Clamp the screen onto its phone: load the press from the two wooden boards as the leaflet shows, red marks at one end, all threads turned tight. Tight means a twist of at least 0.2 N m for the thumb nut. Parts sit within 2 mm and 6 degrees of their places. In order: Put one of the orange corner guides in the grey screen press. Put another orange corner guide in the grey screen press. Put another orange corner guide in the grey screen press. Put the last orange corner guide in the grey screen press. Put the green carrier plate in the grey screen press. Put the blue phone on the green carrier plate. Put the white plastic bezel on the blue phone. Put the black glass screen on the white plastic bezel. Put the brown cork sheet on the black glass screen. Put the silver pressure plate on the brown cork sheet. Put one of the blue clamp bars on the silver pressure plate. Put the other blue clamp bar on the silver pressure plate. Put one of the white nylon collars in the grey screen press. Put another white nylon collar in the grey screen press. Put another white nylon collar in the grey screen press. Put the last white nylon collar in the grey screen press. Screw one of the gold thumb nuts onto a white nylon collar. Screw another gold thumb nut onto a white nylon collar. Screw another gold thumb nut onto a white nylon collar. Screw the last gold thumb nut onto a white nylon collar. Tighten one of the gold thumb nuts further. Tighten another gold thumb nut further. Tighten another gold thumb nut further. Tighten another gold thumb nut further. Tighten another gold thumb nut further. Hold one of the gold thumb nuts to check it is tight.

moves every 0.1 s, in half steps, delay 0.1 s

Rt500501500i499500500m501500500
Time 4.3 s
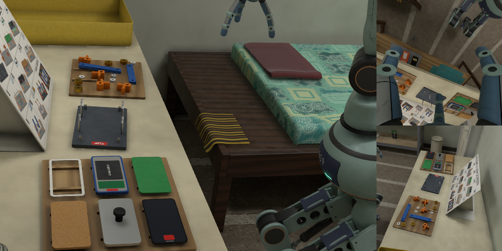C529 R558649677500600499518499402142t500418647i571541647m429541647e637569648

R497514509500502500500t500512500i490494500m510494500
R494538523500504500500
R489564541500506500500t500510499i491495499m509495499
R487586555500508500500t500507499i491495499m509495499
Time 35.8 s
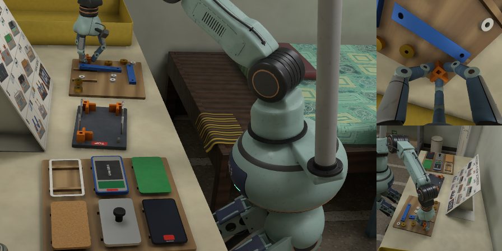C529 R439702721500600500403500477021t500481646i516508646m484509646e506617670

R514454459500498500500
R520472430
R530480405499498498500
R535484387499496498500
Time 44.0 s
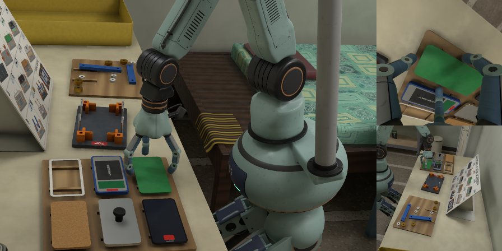C529 R499705571500600500522500402096t500444647i549528647m451528647e542577609

hold
R500504500
hold
Rt500506500i495497500m505498500
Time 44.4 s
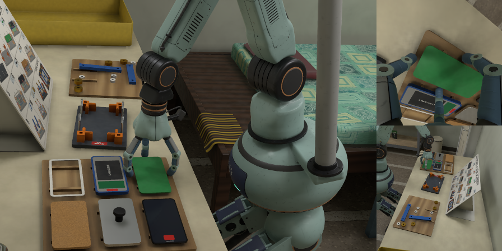C529 R499706571501600500522499402096t500444647i549528646m451528646e541577609

hold
hold
Rt500504500i495497500m505497500
Ri495497501
Rt500504500i495497501m505497501
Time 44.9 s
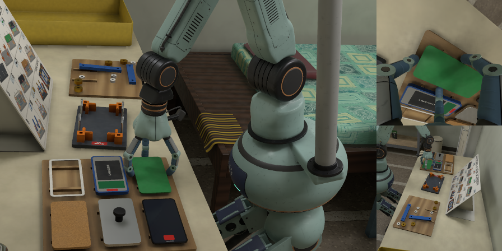C529 R499706571500600500522500402089t500449647i546527646m454527646e541577609

Rt500499500i495497501
Rm501500500
Rt500501500i499500500
Rt500505500i494497500m505497500
Rt500507500i492496500m509495500
hold
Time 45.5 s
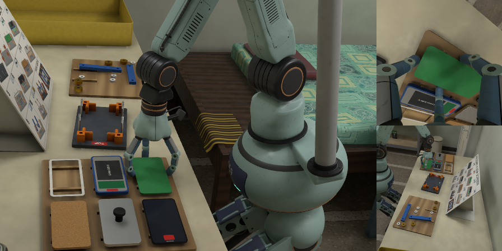C529 R499706571501600500522499402086t500451647i546526646m455526646e541577609

Rt500506499i491495499m509495499
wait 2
Ri491496500
hold
R501500502
R498472504
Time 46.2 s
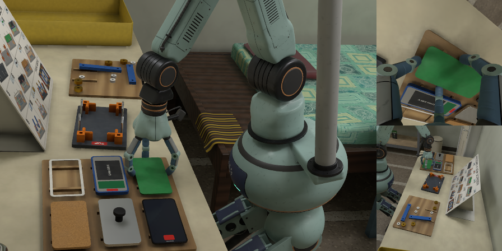C529 R499706571500600500522499402082t500454646i545525646m457524646e541577609

R494438509501502502500
R485418527m509497500
R473418545500504500500
R465442555
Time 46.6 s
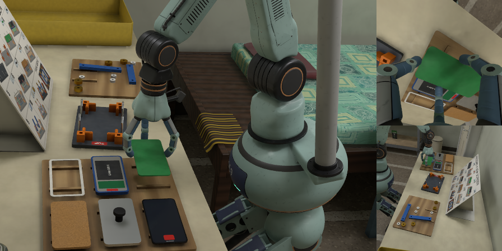C529 R497693575500600500520500402082t500454646i545525647m457524647e548573615

R458462562502504499500
R452482576502506499500
R444492589501506502500
R442500593501506502500m509498499
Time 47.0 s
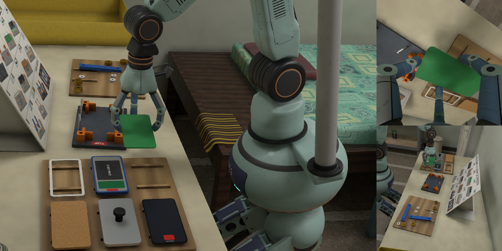C529 R487685590500600499517499401082t500454646i545525647m457524647e551572619

R440500594503506501500
R440500594503506501500
R440502594501508502500
R444502589501506502500
